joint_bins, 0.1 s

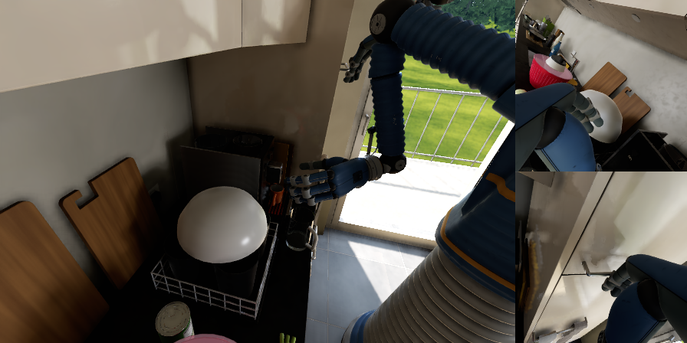R joints 146 5 61 102 105 60 -92, 594 93 539, 0 0 -100, 100 0 0, 154, tips 26 -17 196, 37 167 199, 7 168 200, -22 168 194. L joints 113 -1 13 131 74 91 91, 518 461 267, 82 46 -34, 48 -87 -3, 111, tips 26 -6 198, 37 -143 200, 7 -143 200, -22 -144 194. Torso joints 523. Camera 24 966 698, 71 -47 -53, -53 -85 4

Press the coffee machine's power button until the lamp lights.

128 128 128 128 128 128 128 255 128 128 128 128 128 128 128 128 128 128 128 128 131 130 129 126 129 126 125 184 128 128 128 128 128 128 128 128 128 128 128 128 128
